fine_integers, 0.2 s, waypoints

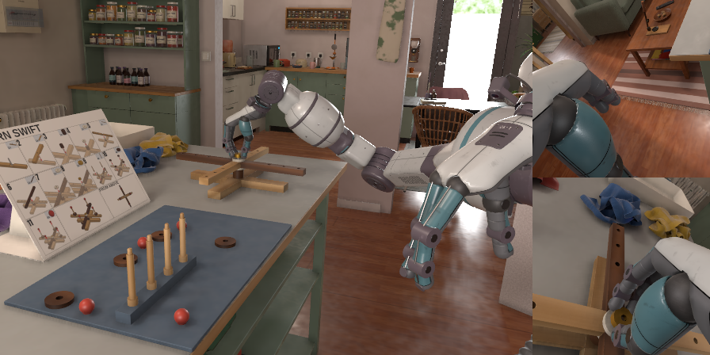R 417 -916 960, 1 0 -100, 42 -91 0, 17, tips 16 39 152, 34 73 154, 8 78 154. L 585 139 1089, 0 0 -100, -100 0 0, 119, tips 21 14 152, 30 -130 154, 6 -130 154. Base. Camera 1025 494 1331, -43 -86 -28, -90 44 3
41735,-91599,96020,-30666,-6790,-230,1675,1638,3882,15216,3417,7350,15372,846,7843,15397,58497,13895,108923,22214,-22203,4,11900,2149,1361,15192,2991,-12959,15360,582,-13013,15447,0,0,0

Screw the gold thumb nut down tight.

41717,-91698,95923,-30637,-7059,-253,178,2884,7476,13821,3062,5761,14716,797,6088,14641,58509,13799,108927,22216,-22207,-6,11900,2149,1361,15192,2991,-12959,15360,582,-13013,15447,-7,-3,-1
